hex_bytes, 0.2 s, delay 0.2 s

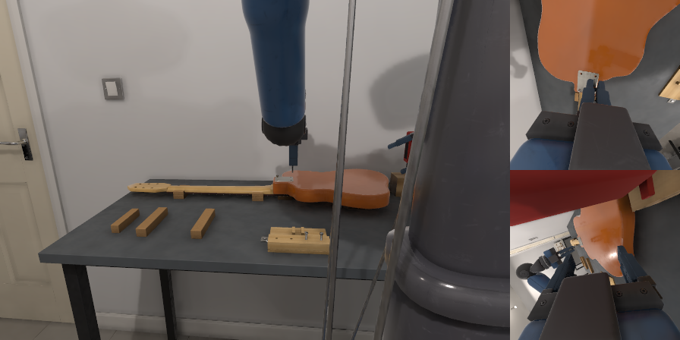R 461 238 945, -78 50 37, 45 87 -22, 81. L 125 252 989, 2 100 7, -11 7 -99, 8. Base. Camera 391, -1 27 96, 100 2 0

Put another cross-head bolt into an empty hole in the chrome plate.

8008008008008008002397F07A683C7DC8117FFFFF800800800
